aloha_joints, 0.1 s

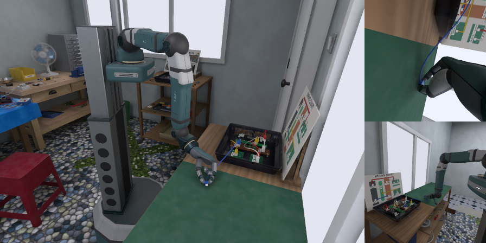R joints 44 83 98 -63 -66, 446 -413 792, 3 -80 -60, 100 4 0, 2, tips 15 34 124, 16 59 125, 6 44 70. Torso joints 800. Base. Camera 376 -1080 1358, -4 91 -42, 100 6 2
[0.776, 1.456, 1.703, -1.091, -1.146, 0.02, 0.015, 0.034, 0.124, 0.016, 0.059, 0.125, 0.006, 0.044, 0.070, 0.800, 0.000, 0.000, 0.000]

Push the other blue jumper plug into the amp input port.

[0.776, 1.453, 1.705, -1.090, -1.146, 0.01, 0.016, 0.038, 0.123, 0.016, 0.056, 0.124, 0.006, 0.044, 0.069, 0.799, 0.000, 0.000, 0.000]
